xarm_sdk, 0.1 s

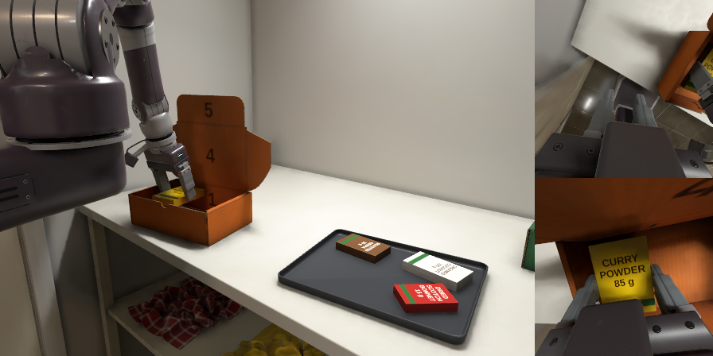R 467 62 68, 26 -2 -96, -2 -100 1, 74. L 404 246 181, -1 0 -100, 16 -99 0, 31. Base. Camera -203 -615 362, 82 51 -27, 53 -85 -1
right.set_servo_cartesian([467.2, 62.1, 68.1, 179.3, -15.3, -1.1])
right.set_gripper_position(669)
left.set_servo_cartesian([403.6, 245.8, 180.7, 179.9, 0.3, 9.2])
left.set_gripper_position(276)
base.move(0.0, 0.0, 0.0)

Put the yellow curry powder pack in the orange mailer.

right.set_servo_cartesian([466.2, 62.6, 42.1, 179.9, -15.7, -0.8])
right.set_gripper_position(649)
left.set_servo_cartesian([403.9, 245.9, 180.5, 180.0, 0.3, 9.2])
base.move(0.1, -0.2, 0.0)
